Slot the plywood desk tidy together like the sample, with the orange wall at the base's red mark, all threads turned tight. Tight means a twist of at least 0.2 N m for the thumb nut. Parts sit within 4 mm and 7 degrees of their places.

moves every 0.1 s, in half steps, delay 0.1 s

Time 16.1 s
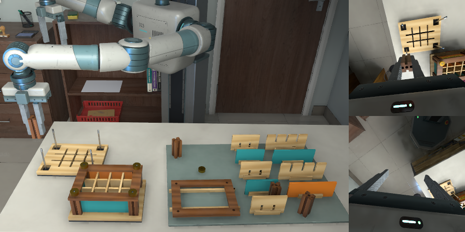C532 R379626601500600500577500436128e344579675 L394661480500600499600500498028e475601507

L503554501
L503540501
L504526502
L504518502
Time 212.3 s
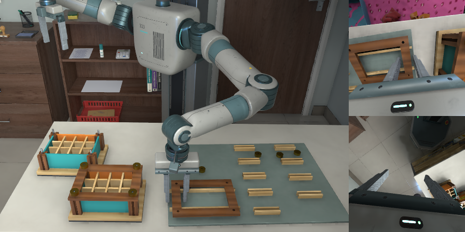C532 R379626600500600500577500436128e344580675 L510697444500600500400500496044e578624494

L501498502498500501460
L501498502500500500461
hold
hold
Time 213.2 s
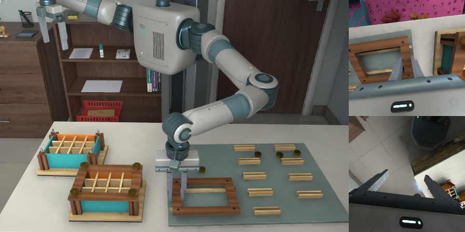C532 R379626600500600500577500436128e344580675 L510692444500600500400500496027e579622494

L480384512e479460489
L455404523e465466484
L423440535e445482479
L397472546
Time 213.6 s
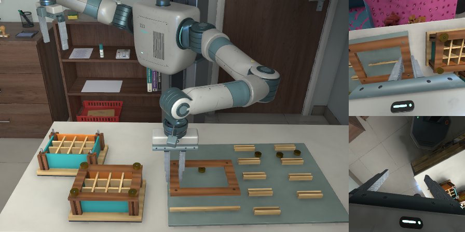C532 R379626600500600500577500436128e344580675 L503672447500600500400500496027e575615492

L383490555
L380498557500502500500
L380498557
L380500557
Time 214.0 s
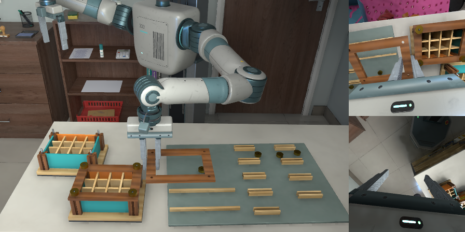C532 R379626600500600500577500436128e344580675 L485671455500600500400500497027e560616488

L379500555500502500500
L379498555
L379498555500504500500
L380498557
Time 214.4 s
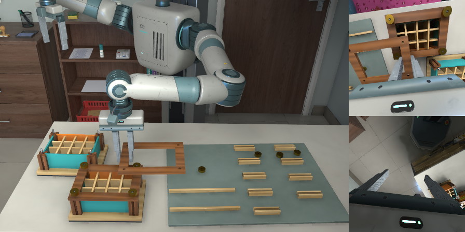C532 R379626600500600500577500436128e344580675 L460672466500600500400500498027e542617486

L380498557
L380498557498502501500e390494508
L380498557
L382500556
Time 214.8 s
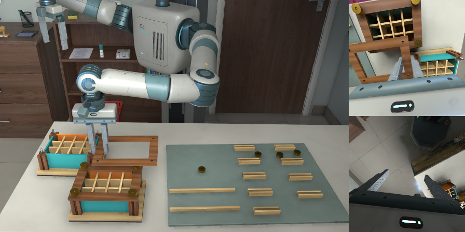C532 R379626600500600500577500436128e344580675 L439672475500600500400500499027e522616487

L382500556500502500500
L381500554
L381498554498504501500
L381498554
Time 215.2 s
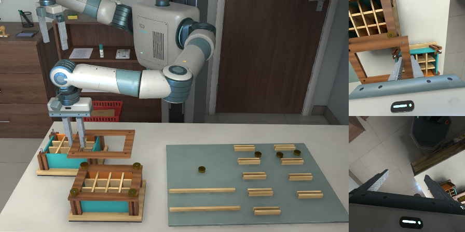C532 R379626601500600500577500436128e344580675 L420672484501600500400501500027e501615492

L383498555
L391498552
L415498540501502502500
L442498528
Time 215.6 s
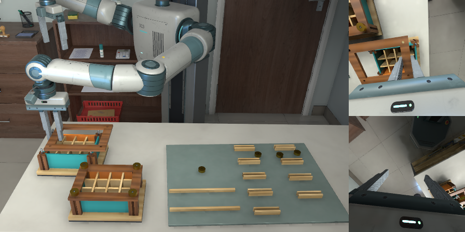C532 R379626601500600500577500436128e344580675 L399672493501600500400501501027e482614502

L472498515
hold
hold
hold
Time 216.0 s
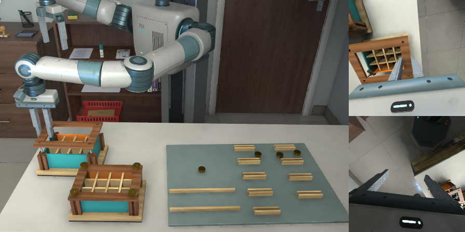C532 R379626601500600500577500436128e344580675 L393672496500600500400500502027e478614504

L503498501
hold
L504504500
L504512500
L505516497497500499500
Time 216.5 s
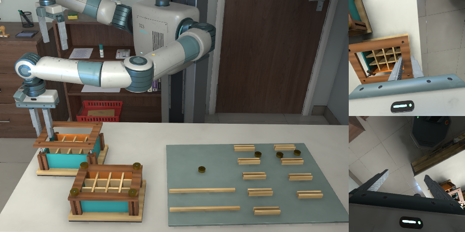C532 R379626601500600500577500436128e344580675 L393673496500600500400500502027e478615504

L503516498
L503512501
L503510501
L503508501
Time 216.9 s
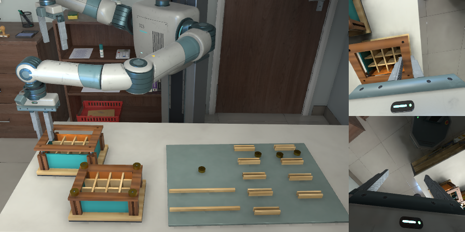C532 R379626601500600500577500436128e344580675 L393676496500600499400500502027e478616504

L503506501
hold
L503502501500498500500
hold
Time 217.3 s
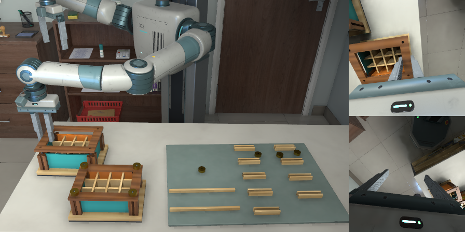C532 R379626601500600500577500436128e344580675 L393677496500600500400500502027e478616504

hold
hold
L503504501
L503510501
L503514501
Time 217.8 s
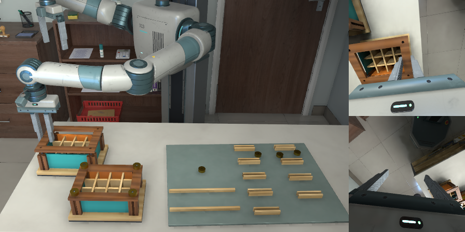C532 R379626601500600500577500436128e344580675 L393678496500600500400500501027e478617504

L504516502
L502516503
L501514502
L501512502
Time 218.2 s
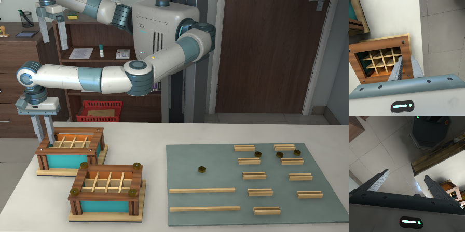C532 R379626601500600500577500436128e344580675 L394681496502600500400502502027e477618505

L503512501
hold
hold
L501504502
